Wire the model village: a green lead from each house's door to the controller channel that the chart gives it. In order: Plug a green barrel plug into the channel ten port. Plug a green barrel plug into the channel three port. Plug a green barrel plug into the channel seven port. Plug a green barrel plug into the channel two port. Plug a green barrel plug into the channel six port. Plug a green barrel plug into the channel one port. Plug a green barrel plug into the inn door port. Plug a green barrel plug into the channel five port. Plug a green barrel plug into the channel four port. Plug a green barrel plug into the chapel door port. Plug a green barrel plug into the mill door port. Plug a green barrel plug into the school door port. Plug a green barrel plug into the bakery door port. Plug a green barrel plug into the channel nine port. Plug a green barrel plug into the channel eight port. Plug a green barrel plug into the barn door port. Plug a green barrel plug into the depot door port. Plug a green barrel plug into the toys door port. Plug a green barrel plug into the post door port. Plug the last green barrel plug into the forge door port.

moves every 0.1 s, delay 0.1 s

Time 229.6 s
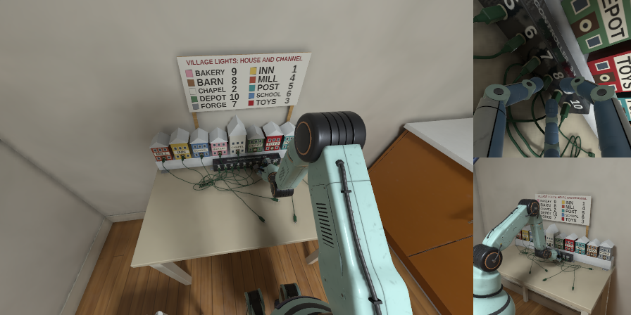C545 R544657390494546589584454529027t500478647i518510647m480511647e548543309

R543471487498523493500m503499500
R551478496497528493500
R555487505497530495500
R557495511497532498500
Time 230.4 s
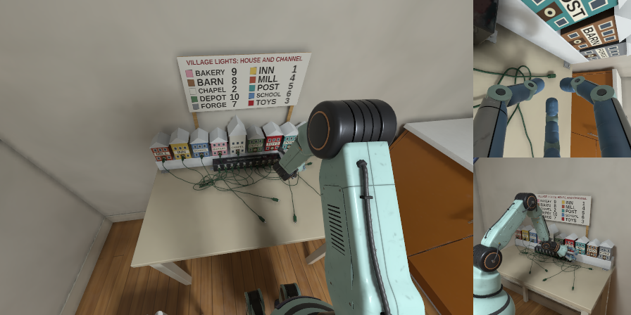C545 R589649392559553561579449467024t500480647i518510647m483510647e552543309

R526524513499513504500
R516520508499507502500
R508515504
R503508502
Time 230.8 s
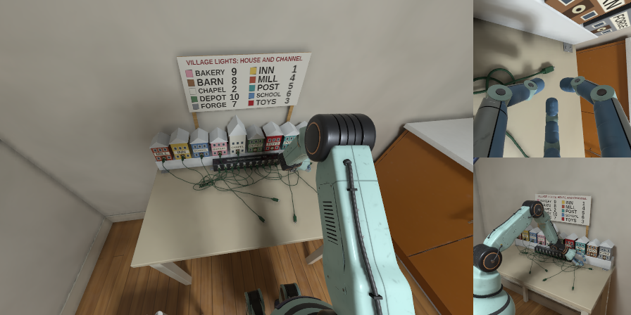C545 R599658396566557549575453455024t500480647i518510647m483510647e555552315

hold
R500501500
hold
hold
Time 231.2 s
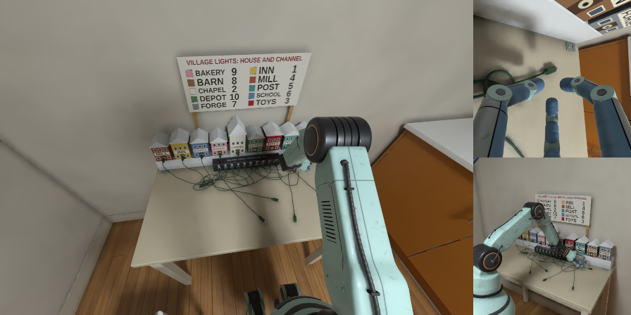C545 R600660396566557549575452455024t500480647i518510647m483510647e555552315

hold
R509502509
R518504517
R520507518
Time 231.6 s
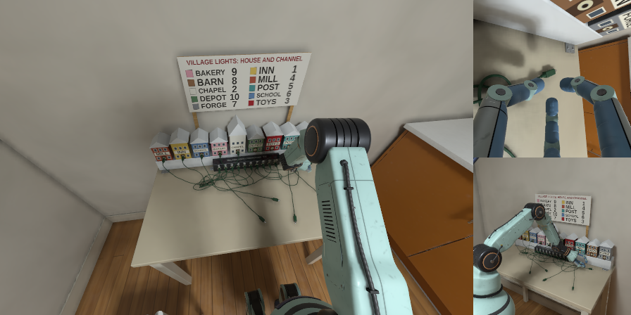C545 R604661400566557549575453454024t500480647i518510647m483510647e558555317

R517509516
R513512512
R509514508
R505512504
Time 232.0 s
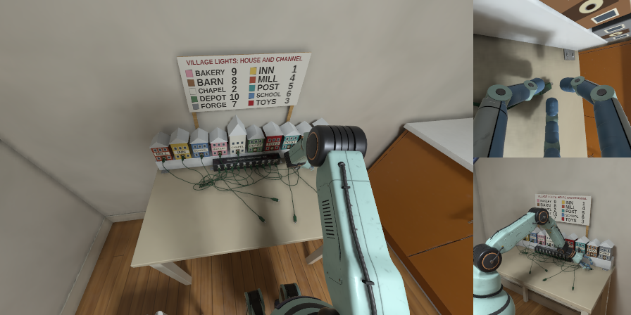C545 R610666405566557549575452455024t500480647i518510647m483510647e561562320

R502508502
R500505500
hold
hold
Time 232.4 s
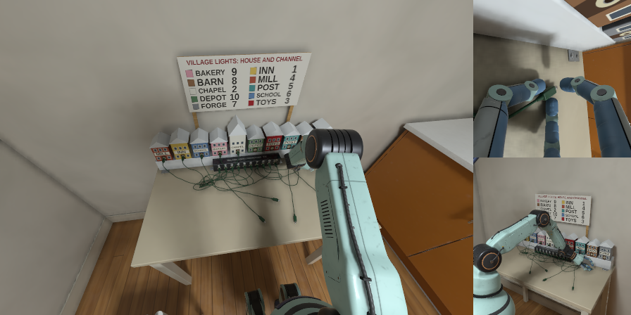C545 R610668406566557549575453454023t500482646i518510647m483510647e561564321

Rt500504501i495497500m505498500
hold
R501502500t500504501i495497500m505497500
Rt500503498i494497497m506496497
Rt500508495i488494493m512492492
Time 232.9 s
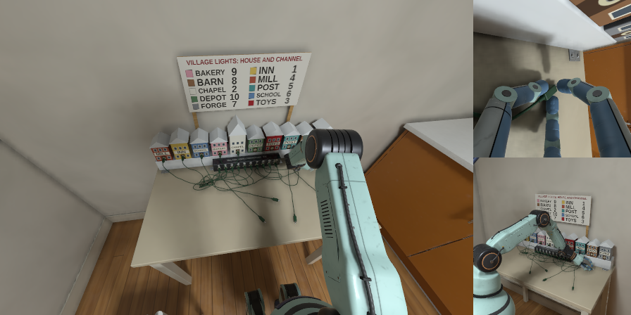C545 R610668406566557549575453454013t500486647i513507647m486508647e561564321

Rt500510494i487493492m514491491
R500500500t500505498i496498498m506494497
Ri502501501m503493497
Rt500506498i501500501m505491496
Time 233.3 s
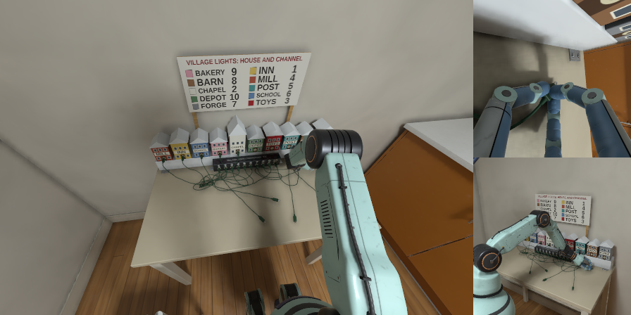C545 R610668406566557549575453455004t500488645i504503642m490509645e561564321

Rt500506497m505492496
R500499500t500503499i503502502m500495499
R499494499t500502499m499495499
R498488499i504502501
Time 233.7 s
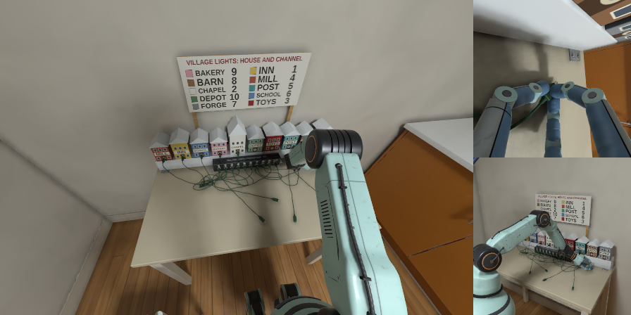C545 R610668406566557549575452455006t500487646i506504643m489508646e561564320

R497483499
R497481499
R498487500i499500500m503496498
Rt500504498m504495498
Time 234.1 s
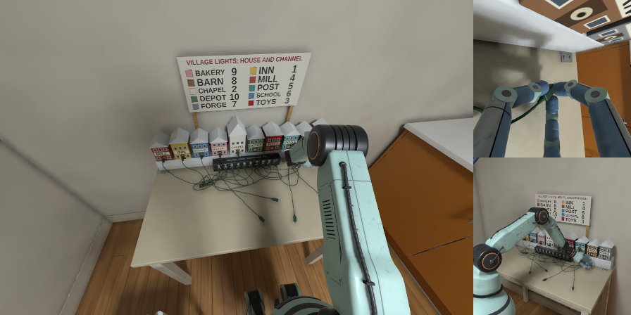C545 R609661405566557549575453455010t500486646i509505644m487507646e560558318

Rt500505498i498499500m505495498
R500500500
R500498500t500506497i497498498m506494496
R500493499500499499500t500508496i495497497m509492494
